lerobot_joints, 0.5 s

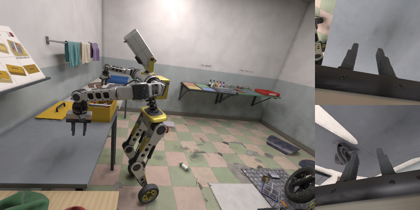R joints 114 108 -107 93 -109 86 39, 284 -649 965, 11 -24 -96, 80 59 -6, 39. L joints 103 48 -115 84 -82 72 116, 523 292 943, 9 -1 -100, 99 -13 9, 39. Torso joints 418. Base. Camera 492 1041 1400, -45 -82 -35, -89 44 13
{"right_j1.pos": 113.9, "right_j2.pos": 107.6, "right_j3.pos": -107.0, "right_j4.pos": 93.3, "right_j5.pos": -108.9, "right_j6.pos": 86.5, "right_j7.pos": 39.3, "right_grip.pos": 36, "left_j1.pos": 103.5, "left_j2.pos": 48.1, "left_j3.pos": -114.5, "left_j4.pos": 84.2, "left_j5.pos": -81.6, "left_j6.pos": 72.1, "left_j7.pos": 116.3, "left_grip.pos": 35, "t1.pos": 417.5, "forward.pos": 0.0, "left.pos": 0.0, "turn_left.pos": 0.0}

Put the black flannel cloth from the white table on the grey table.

{"right_j1.pos": 110.5, "right_j2.pos": 101.7, "right_j3.pos": -114.5, "right_j4.pos": 76.2, "right_j5.pos": -106.8, "right_j6.pos": 70.6, "right_j7.pos": 38.3, "right_grip.pos": 33, "left_j1.pos": 103.4, "left_j2.pos": 48.0, "left_j3.pos": -114.5, "left_j4.pos": 84.2, "left_j5.pos": -81.6, "left_j6.pos": 72.1, "left_j7.pos": 116.3, "left_grip.pos": 35, "t1.pos": 417.6, "forward.pos": 0.1, "left.pos": 0.0, "turn_left.pos": 0.0}
